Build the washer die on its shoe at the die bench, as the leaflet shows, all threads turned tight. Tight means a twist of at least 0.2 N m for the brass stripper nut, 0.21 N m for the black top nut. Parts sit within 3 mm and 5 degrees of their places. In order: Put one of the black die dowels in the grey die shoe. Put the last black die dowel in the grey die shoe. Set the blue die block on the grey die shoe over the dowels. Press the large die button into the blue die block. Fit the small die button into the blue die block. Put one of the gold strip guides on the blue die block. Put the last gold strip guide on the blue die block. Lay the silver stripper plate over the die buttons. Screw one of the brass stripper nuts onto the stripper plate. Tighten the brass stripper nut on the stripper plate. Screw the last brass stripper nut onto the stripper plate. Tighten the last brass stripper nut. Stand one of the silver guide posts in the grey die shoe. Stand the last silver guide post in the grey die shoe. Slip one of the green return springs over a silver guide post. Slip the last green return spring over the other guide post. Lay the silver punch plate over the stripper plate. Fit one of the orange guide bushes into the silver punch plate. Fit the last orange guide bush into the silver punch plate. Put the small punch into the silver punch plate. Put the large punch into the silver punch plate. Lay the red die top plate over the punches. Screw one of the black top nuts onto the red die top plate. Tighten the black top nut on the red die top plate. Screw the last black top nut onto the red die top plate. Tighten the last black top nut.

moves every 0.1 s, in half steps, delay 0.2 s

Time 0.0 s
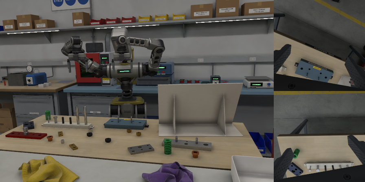C511 R394544668500600500600500497110e361505730 L473546655500600501600500497110e538504685

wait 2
R496500501500502500500
R491498502500506500500
R486496502497510500500
R480496505497514500500
R474496507497518500500e496498520
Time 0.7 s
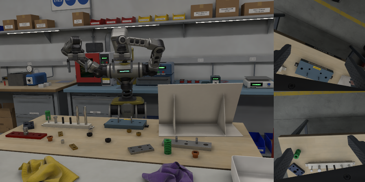C511 R392544668500600499600500492110e360506731 L473546655500600501600500497110e538504685

R470494509497522500500e496498525
R466492510497526500500e493502525
R461494511497530500500e490506528
R458496514496532498500e489508532
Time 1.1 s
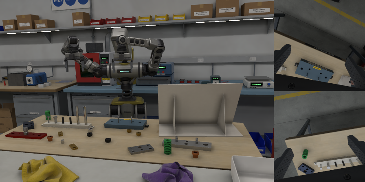C511 R386542670500600497597499476110e359506736 L473546655500600501600500497110e538504685

R454498518496536498500e488512535
R451498520494538497500e487516536
R451500520496540496500e486518538
R451504523497542494500e487520536
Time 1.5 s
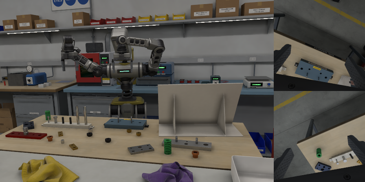C511 R376542674501600493587496451110e356509744 L473546655500600501600500497110e538505685

R449508525498544491500e486524538
R451510526498546491500e484528536
R452514528499546490500e484532536
R454520526499546487500e484536533
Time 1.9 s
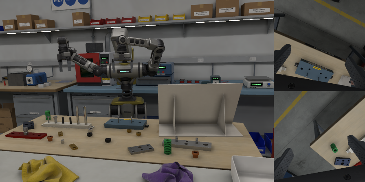C511 R365543680504599490565490425110e353514752 L473546655500600501600500497110e538504685

R456526523501546486500
R462530521501546486500
R468532518503546486500e486544521
R474534516505544485500e485548513
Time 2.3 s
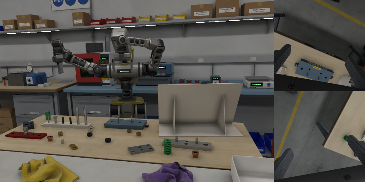C511 R355549685511599487534484407110e349523759 L473546655500600501600500497110e538504685

R478538512506542483500e487548512
R484540506506540483500e487546504
R490540501509538483500e489544499
R496540498511538485500e489546494
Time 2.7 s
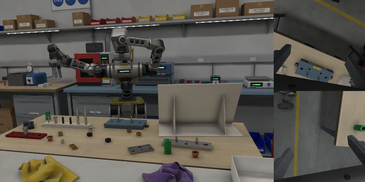C511 R351557688519597485500485401110e346534761 L473546655500600501600500497110e538504685

R502538493512536486500e489544485
R505536487513532488500e491538481
R508534485513530491500e491536476
R511528482512530492500e491536473
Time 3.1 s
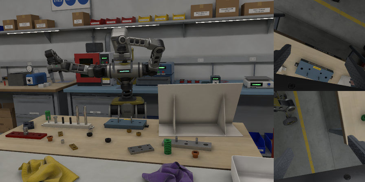C511 R351566687527596488472496404110e344543759 L473546655500600501600500497110e538505685

R514524479513528494500e494526473
R515520478514528495500e494518470
R517516477514526498500e494512470
R517512477513524502500e497508470
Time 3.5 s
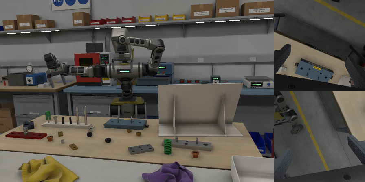C511 R353571682529595491451507413110e343549752 L473546655500600501600500497110e538505685

R515508478511524503500e497504470
R514504479511524503500e498502472
R514500479511524506500
R511498482511524509500
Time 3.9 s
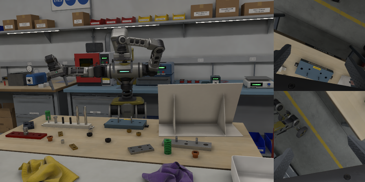C511 R357573677527596495436514425110e342550746 L473546655500600501600500497110e538505685

R508496482508522509500e503496473
R505492485507522510500e503492476
R502490487507522510500e502480485 Le500496500
R501490489505522512500e505478487
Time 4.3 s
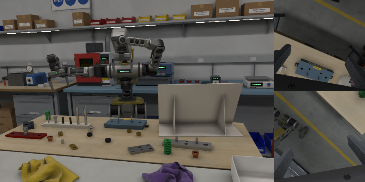C511 R358572673519598498422514439110e343549739 L473546655500600500600500497110e538504684

R499486487504524513500e505476487
R498484489505526514500e505476487
R496486493505522512500e505476490
R496488496502516509500
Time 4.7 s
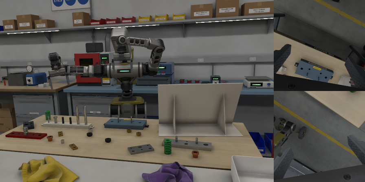C511 R358570671511599499413509452110e343545737 L473546655500600501600500497110e538504685

R494488497500514508500
R496492498501514507500
R496492498501512507500
R496492498501510507500e503484497
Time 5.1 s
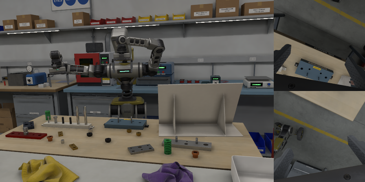C511 R357567670504600499407504463110e344542735 L473546655500600501600500497110e538504685

R497494500501508504500
R497494500500506503500
hold
hold
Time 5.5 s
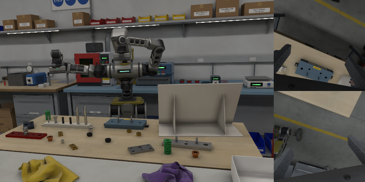C511 R357566670500600500405500469110e344540735 L473546655500600501600500497110e538504685

hold
B501500503
B504500513
B508500527
R503500497 B513501541
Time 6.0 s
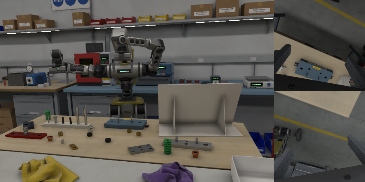C511 R358566668500600500405500468110e344540732 L475546655500600500600500499110e539504685

R504500496 B517501553
L504500499 B520501563
B521501569
B522501571
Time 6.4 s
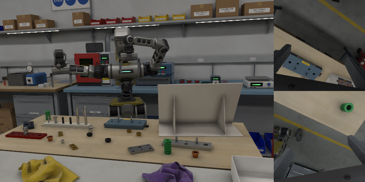C511 R374566643500600500411500454110e350539705 L491546649500600500599500514110e550504689

B522501570
B521501565
R500500500 B518501558
B514501547
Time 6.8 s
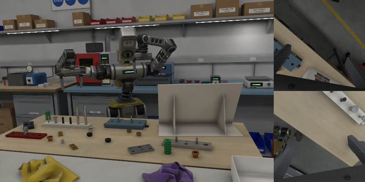C511 R400566615500600500423500436110e364539671 L514546645499600500594500535110e563504697

L499500501 B510501534
B506501520
R496500501 L497500500 B504500507
B508500500
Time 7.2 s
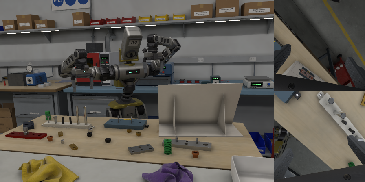C511 R417566603500600500431500428110e375539654 L526546646499600500589501545110e569504703

B519500498
B531500499
B542500500
L500502497 B550500501
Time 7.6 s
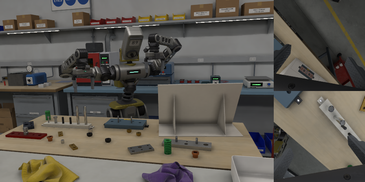C511 R420565597500600500431500428110e378540648 L529546639500600500589500545110e572504696

B557500501
B561500500
B564500500
B565500500
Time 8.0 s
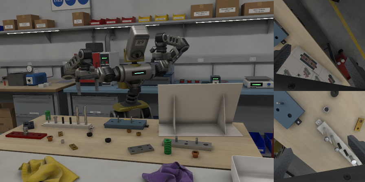C511 R431566575500600500431500428110e389540626 L540546617499600500589500545110e583504674

B564500500
B560500500
R499500501 B554500500
B547500500
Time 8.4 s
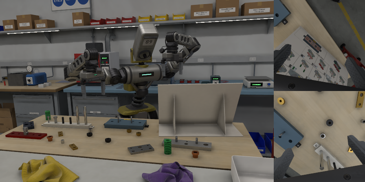C511 R444566549500600500431500428110e402540601 L553546592499600500589500545110e596504649

B539500500
B529500500
B518500500
B507500499
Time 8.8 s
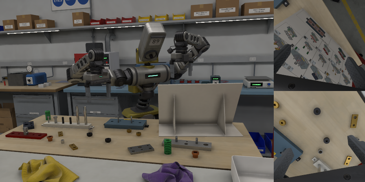C511 R452566533500600500431500428110e409540585 L561547576499600501589500545110e604504633

B501500494
B501500483
B503500471
R499502499 B505500460
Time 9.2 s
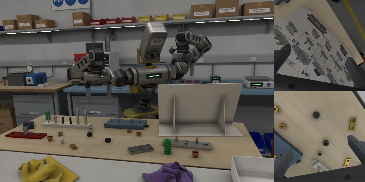C511 R449565534500600500429500429110e409540585 L560546574499600500590500543110e604504629

L499500499 B506499450
R499500501 B507499440
R497500500 B508500433
L499500499 B508500429
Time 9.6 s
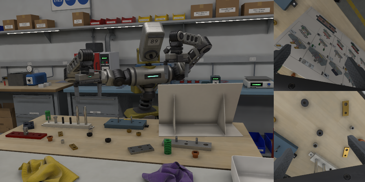C511 R431566542500600500419500441110e399540600 L547546565499600500596500529110e598504614

B508499426
R499500501 B508499424
B508500425
B508500428
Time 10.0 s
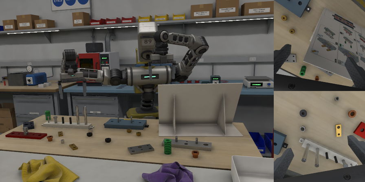C511 R407566561500600500408500461110e389540624 L525546557500600501600500507110e586504592

B508500433
B507499439
R501500499 B506499447
B505500457
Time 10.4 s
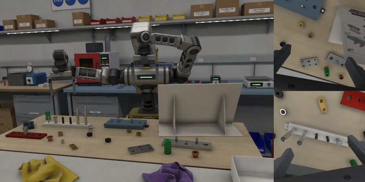C511 R389566582500600500402500480110e385540648 L504546553500600501599500486110e571504576

B503500468
L503500500 B502500480
R501500499 B501500491
L503500500
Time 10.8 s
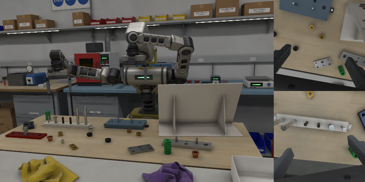C511 R382566594500600500400500491110e384540660 L493546554500600501597500476110e562504569

hold
R500500500
hold
hold
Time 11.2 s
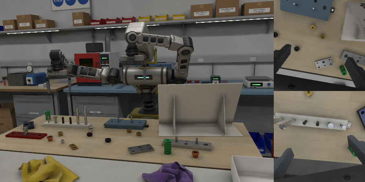C511 R382566594500600500400500491110e384540660 L493546554500600501597500475110e562504568

hold
R501510499500500500460
R501524499500500500460
R503550497500500500460
R505572493500498500460
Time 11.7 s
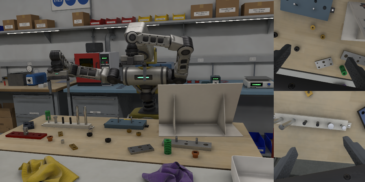C511 R382568593500600500400500491070e384541660 L493546554500600501597500475110e562504568

R506584489500498500473
R508590490
R508588490
R507580493500498500500
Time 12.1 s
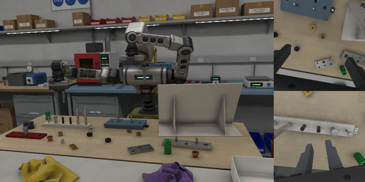C511 R384586591500600500400500490025e384546662 L493546554500600501597500475110e562504568

R504558496
R501534499
R501514499
hold
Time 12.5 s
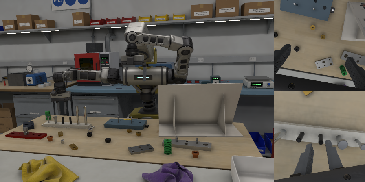C511 R385599590500600501401500489025e384548662 L493546554500600501597500475110e562504568

R500500500
hold
R499502499 L503500500
R497514503 L516500499500498500500
R493528507 L533498497500496500500
R494536505 L564498496500494500500
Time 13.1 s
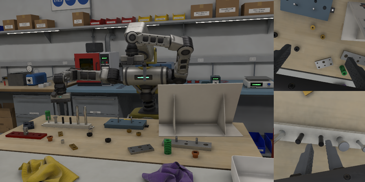C511 R385600590500600500401500489025e384548662 L493546554500600501597500475110e564504568

R499534501 L594498496500492500500
R501524501 L614498494500488500500e604508516
R501510501499500501475 L619498494500488500500e605512523
R500504500 L619500494500488500500e602522529
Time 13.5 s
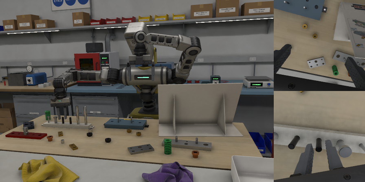C511 R384608591500600501401500489025e384549663 L510546552499600500598501481110e582506569

L621500493501488499500e596530531
L622500491500488497500e590534534
R499498499 L621502493500488497500e586538538
R500484500 L619502494501488499500e577544540
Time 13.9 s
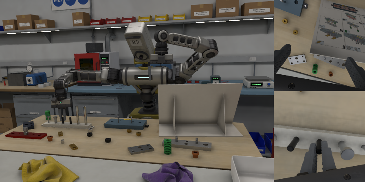C511 R384608591500600500401500489010e384549663 L536546550499600500600501490110e604512576

R500464500 L621502493500488500500e570548541
R500434500 L622502491499488499500e563548543
R503408500 L621502493500488497500e553536549
R518394499 L612502492500490497500e543514559
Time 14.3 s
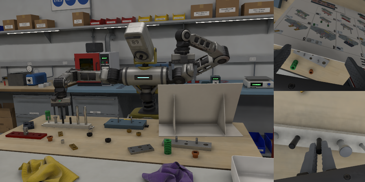C511 R384603591500600500401499489010e384549664 L563547548499600500600501499110e620523585

R541394498501500499500 L599500493500492500500e533502557
R577404498 L572500496500492500500e519500539
R606420498 L541500498e509498522
R622450497 L517500498500498497500
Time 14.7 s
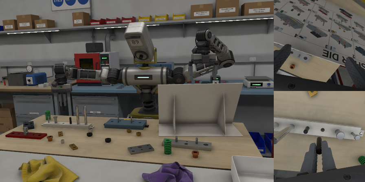C511 R390580591500600500401500490010e384543659 L586547546499600500600501507110e628525596

R629480496 L504498499
R630496495
R632502496
R632502496e527444432
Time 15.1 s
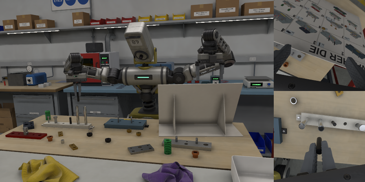C511 R417571590499600500401499489010e386533649 L589547546500600500600500508110e629525597

R633502495e537438425
R633502495e550438419
R632506496e562442414
R632518496e573446411
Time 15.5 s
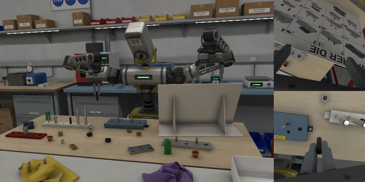C511 R446571588499600500401499489010e394520633 L589547546500600500600500508110e628525597

R632536496
R628566495
R616590494
R584602497
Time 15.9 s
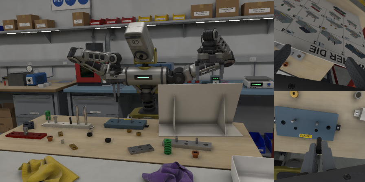C511 R474576587499600500401499489010e412511612 L589547546500600500600500508110e629525597

R550600498
R523578498e533524465
R507550499
R501524501
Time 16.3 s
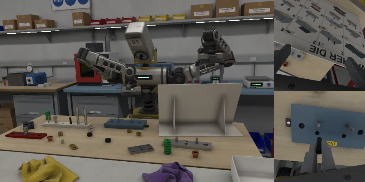C511 R490597586499600501401499489010e425516598 L589547546500600500600500508110e629525597

L500500500
hold
hold
R499502499
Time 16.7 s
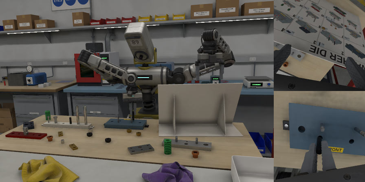C511 R490602586500600500401500489010e425517597 L589547546500600500600500508110e628525597

R497504500
R496506501
R497508500
R500510500
R501510499
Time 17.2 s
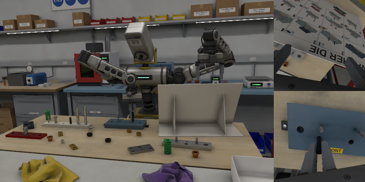C511 R489603586500600500401500489010e425517596 L589547546500600500600500508110e628525597

R500510500
R500512500
R499516499
R499516499
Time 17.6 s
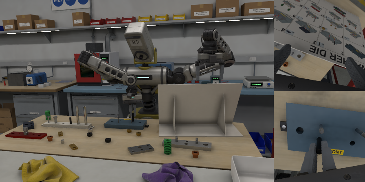C511 R489605586500600500401500489010e425518596 L589547546500600500600500508110e629525597

R499518499
R499520499
R497520500
R497518500
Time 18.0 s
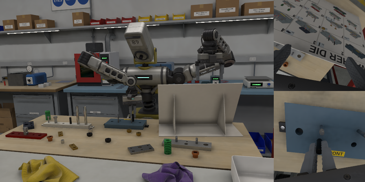C511 R490607586500600500401500489010e425519595 L589547546500600500600500508110e629525597

R499518499
R499520499
R499518499
R500500500
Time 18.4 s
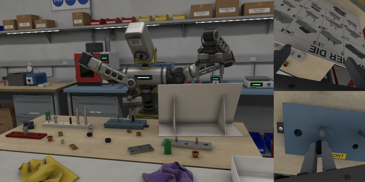C511 R489608586500600500401500489010e426520594 L589547546500600500600500508110e629525597

hold
hold
hold
hold
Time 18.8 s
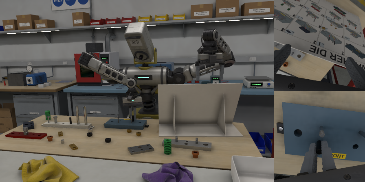C511 R489608586500600500401500489010e426520594 L589547546500600500600500508110e628525597

hold
R499500499500500500510
hold
hold
hold
